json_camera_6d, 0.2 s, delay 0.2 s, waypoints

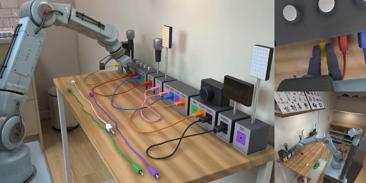R -43 -98 1323, 45 74 50, 43 31 -85, 10. Base. Camera 1211, -1 -94 -34
{"arm": {"position": [-0.043, -0.098, 1.323], "rotation": [0.783, -0.595, 0.180, 0.431, 0.311, -0.847], "gripper": 0.010}, "base": [0.000, 0.000, 0.000]}

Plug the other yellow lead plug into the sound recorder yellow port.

{"arm": {"position": [-0.023, -0.098, 1.332], "rotation": [0.779, -0.601, 0.178, 0.432, 0.310, -0.847], "gripper": 0.000}, "base": [0.000, 0.000, 0.000]}
